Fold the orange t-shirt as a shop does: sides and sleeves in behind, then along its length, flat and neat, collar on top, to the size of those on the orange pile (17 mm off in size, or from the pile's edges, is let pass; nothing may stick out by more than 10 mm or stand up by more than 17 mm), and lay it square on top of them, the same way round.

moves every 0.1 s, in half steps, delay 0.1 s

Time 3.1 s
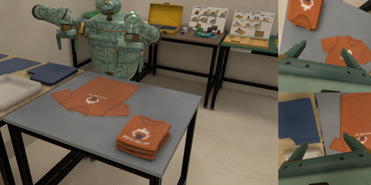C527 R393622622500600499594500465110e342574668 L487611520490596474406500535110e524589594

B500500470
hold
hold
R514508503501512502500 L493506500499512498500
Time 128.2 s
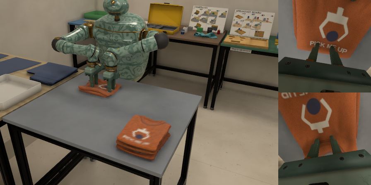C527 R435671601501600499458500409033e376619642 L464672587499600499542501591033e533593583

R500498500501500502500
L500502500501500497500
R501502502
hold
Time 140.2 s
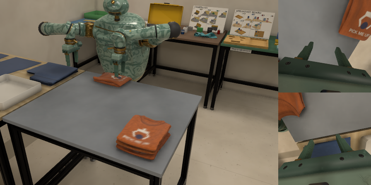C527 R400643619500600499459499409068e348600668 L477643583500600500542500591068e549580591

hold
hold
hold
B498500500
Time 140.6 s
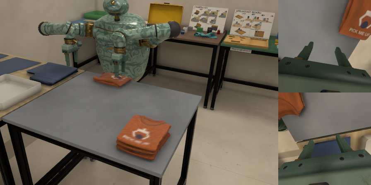C527 R399643619500600499459499409068e348600668 L478643583500600500542500591068e549579592

B491502500
B482503500
B473505500
B464507500
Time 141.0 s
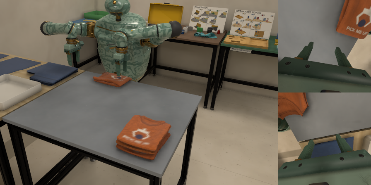C527 R404643625500600499459500409068e352600675 L482643589500600500542500591068e554579598

B456508500
B449509500
B443510499
B438511499
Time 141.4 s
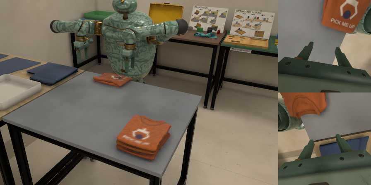C527 R415643641500600500459500409068e361600687 L493643604500600500542500591068e563579611

B436511500
B433511500
B434512500
B436512500
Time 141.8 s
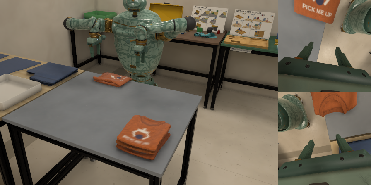C527 R433643668500600499459499409068e382600717 L512643632500600500542500591068e583579641

B439511500
B443510500
B447509500
B454508500
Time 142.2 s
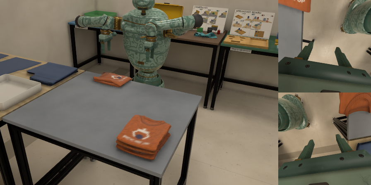C527 R447643687500600499459499409068e393600734 L525643651500600500542500591068e595579657

B462507500
B472505500
B481503500
B490502500
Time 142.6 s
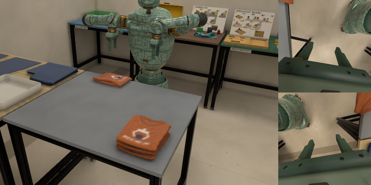C527 R456643701500600499459499409068e404600750 L534643664500600500542500591068e606579673

hold
hold
hold
hold
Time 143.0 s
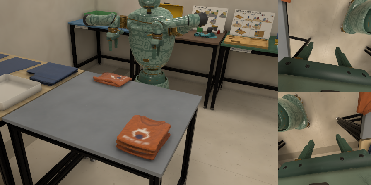C527 R456643701500600499459499409068e405600750 L535643665500600500542500591068e606579674

hold
hold
hold
hold
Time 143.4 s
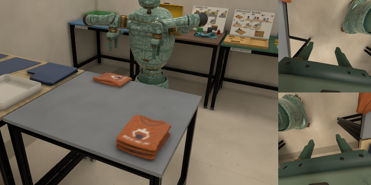C527 R456643701500600499459499409068e405600750 L534643665500600500542500591068e606579673

R504502500499500498500
R509506496498498497500
R516508495497496492500e498504501
R522512493495496489500e500504500
R528516492495496484500e498510501
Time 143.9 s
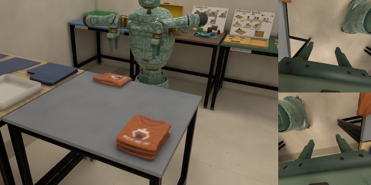C527 R458644700503600498460500408068e405601750 L534643665500600500542500591068e606579673

R537518491494496480500e497516502
R543518489492498477500e498518501
R553520490492498472500e497520502
R560518490493500467500e497522502
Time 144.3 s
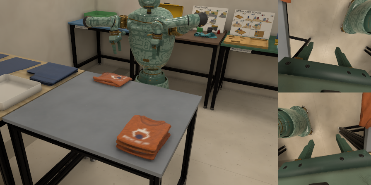C527 R466648698517598494462501407068e404604750 L534643665500600500542500591068e606579673

R567514490494502461500e498526501
R574508490493504457500e498528504
R579500489494508454500e498528504
R579492489495512448500e497530507
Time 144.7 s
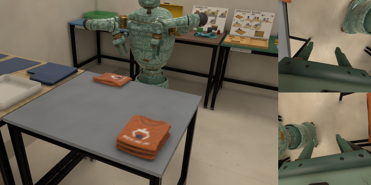C527 R481652695543590488462506408068e404609750 L534643665500600500542500591068e606579673

R581484488497516444500e495534508
R574474486501520442500e497534507
R567464483503524438500e498536508
R557456478505528435500e498536511
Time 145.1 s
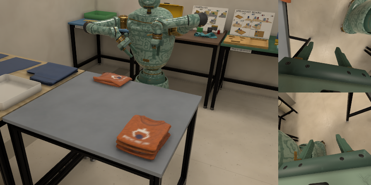C527 R498649692573566480457521412068e404615750 L534643665500600500542500591068e606579673

R544452472508532435500e498536511
R528452465511536436500e500538512
R513452461514540436500e501538513
R493458457516542437500e501538513
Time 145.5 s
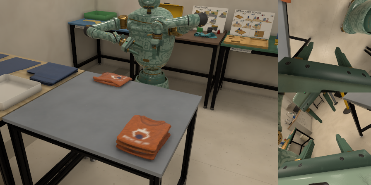C527 R508638684589523460454551428068e404624753 L534643665500600500542500591068e606579673

R477466453518544439500e501538513
R461478451518546443500e501536513
R445492452519548445500e501534513
R437504457518548448500e503534515
